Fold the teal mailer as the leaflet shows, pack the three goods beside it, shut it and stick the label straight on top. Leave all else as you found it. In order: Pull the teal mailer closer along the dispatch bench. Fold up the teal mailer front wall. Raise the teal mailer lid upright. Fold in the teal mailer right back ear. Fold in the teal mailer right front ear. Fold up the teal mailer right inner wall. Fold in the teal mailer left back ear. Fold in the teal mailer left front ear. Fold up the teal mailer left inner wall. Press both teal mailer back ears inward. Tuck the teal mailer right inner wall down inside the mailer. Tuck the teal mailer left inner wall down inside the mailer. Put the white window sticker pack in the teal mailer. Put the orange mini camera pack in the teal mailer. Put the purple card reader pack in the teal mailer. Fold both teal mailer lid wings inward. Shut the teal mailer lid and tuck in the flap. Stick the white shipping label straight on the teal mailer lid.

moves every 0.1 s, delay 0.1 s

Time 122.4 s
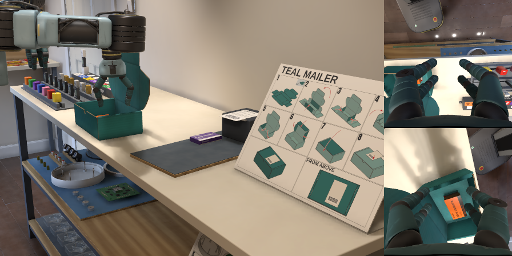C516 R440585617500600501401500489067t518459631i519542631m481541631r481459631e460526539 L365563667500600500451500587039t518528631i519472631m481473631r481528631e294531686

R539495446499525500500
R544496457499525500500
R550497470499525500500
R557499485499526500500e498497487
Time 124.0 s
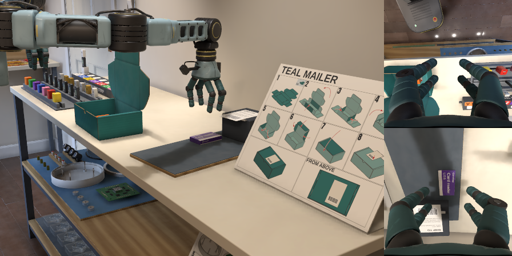C516 R508584601499600500439499579067t518459631i519542631m481541631r481459631e459525542 L365563667500600500451500587039t518528631i519472631m481473631r481528631e294531686

R499518500t500499500i500501500m500502500r500499500
R500536500
R500549500
R500549499t500499500r500499500
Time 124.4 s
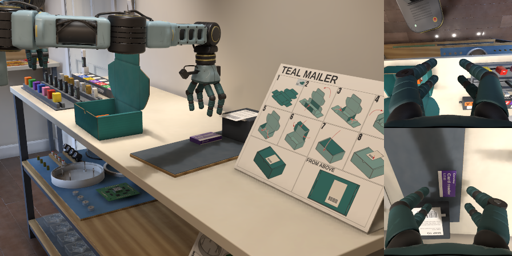C516 R509591601500600500439500579068t518458631i519542631m481542631r481458631e459529543 L365563667500600500451500587039t518528631i519472631m481473631r481528631e294531686

R499544499
R498537499
R498524499
R499512499
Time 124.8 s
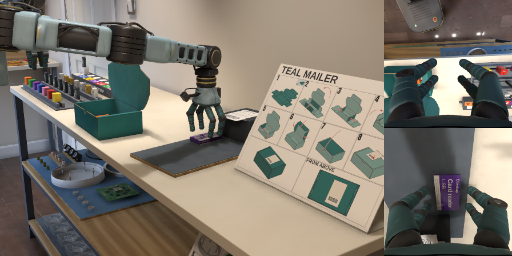C516 R509606601500600500439500579069t518457631i519542631m481543631r481458631e458535546 L365563667500600500451500587039t518528631i519472631m481473631r481528631e294531686

hold
Rt500506500i500495500m500495500r500505500
hold
Ri500495500m500495500r500505500
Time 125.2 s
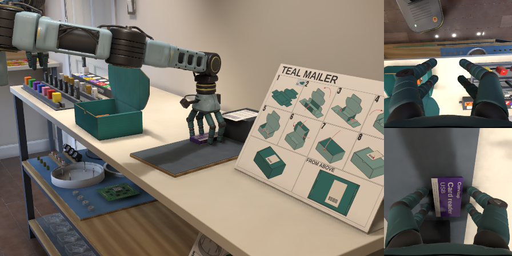C516 R509608601500600500439500579064t518460631i519541631m481541631r481459631e458536546 L365563667500600500451500587039t518528631i519472631m481473631r481528631e294531686

Rt500505500i500495500m500495500r500505500
Rt500505500i500495500m500495500r500505500
Rt500505500i500495500m500495500r500505500
Rt500505500i500495500m500495500r500505500
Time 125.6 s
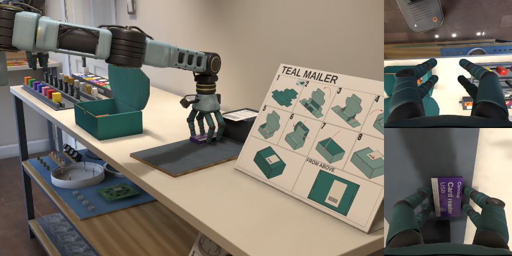C516 R509608601500600500439500579053t518466631i519535631m481536631r481465631e458536546 L365563667500600500451500587039t518528631i519472631m481473631r481528631e294531686

Rt500505500i500495500m500495500r500505500
Rt500499500i500500499m500495500r500505500
Rt500502500i500496500
Rt500506499i500489498m500490498r500509498
Rt500511498i500483497m500485497r500515497
Rm500485497r500516497
Rr500515497
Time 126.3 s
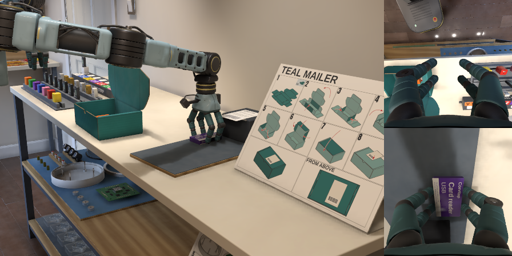C516 R509608601500600500439500579046t518470631i519532631m481532631r481469631e458536546 L365563667500600500451500587039t518528631i519472631m481473631r481528631e294531686

hold
Rm500485497
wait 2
R493484499
R487469498
R480455497500499500500
R475451496500498500500
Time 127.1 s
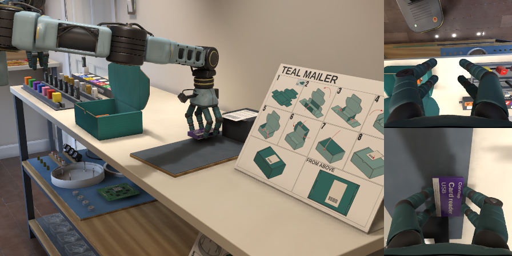C516 R506601601500600500438500579046t518470631i519532631m481532631r481469631e459532541 L365563667500600500451500587039t518528631i519472631m481473631r481528631e294531686

R466456495500493500500
R456465495500487500500
R445478495500479501500e500489472
R437488494499475501500
